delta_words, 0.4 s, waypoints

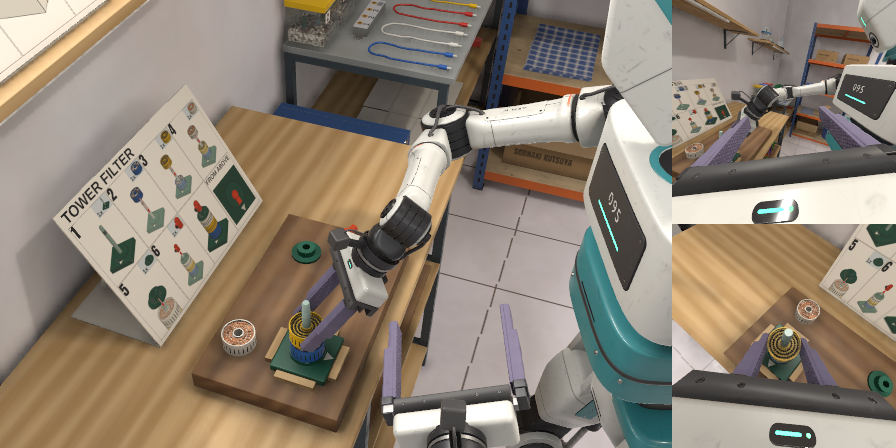R -43 948 752, -58 80 -13, -22 0 98, 56. L 146 719 575, 8 7 99, 95 -31 -5, 128. Camera 1862, 0 69 73, 100 -1 0

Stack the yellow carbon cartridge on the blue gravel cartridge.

R right 1 down 8 tipaway 0 open 20 L right 0
